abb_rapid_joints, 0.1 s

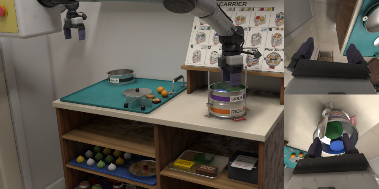R joints 82 68 -117 68 101 -57 36, 477 -619 128, 0 0 -100, -63 -77 0, 61. L joints 53 43 -50 92 64 -103 37, 559 299 238, 0 0 -100, 0 -100 0, 94. Torso joints 491. Base. Camera -860 -1215 532, 76 58 -29, 60 -80 -5
T_ROB_R: MoveAbsJ [82.2,68.3,-117.1,67.7,101.4,-57.0,36.2], vmax, fine, tool0;
T_ROB_R: g_MoveTo 60.6;
T_ROB_L: MoveAbsJ [53.4,42.5,-49.6,92.1,63.8,-103.2,37.0], vmax, fine, tool0;
T_ROB_L: g_MoveTo 94.0;
Set_torso [490.5];
Set_base [0.0,0.0,0.0];

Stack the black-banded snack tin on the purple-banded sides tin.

T_ROB_R: MoveAbsJ [87.0,68.7,-119.7,75.9,97.4,-58.1,47.3], vmax, fine, tool0;
T_ROB_R: g_MoveTo 54.6;
T_ROB_L: MoveAbsJ [53.2,42.5,-49.7,91.9,63.6,-103.0,36.9], vmax, fine, tool0;
Set_torso [492.7];
Set_base [-0.1,0.0,0.0];
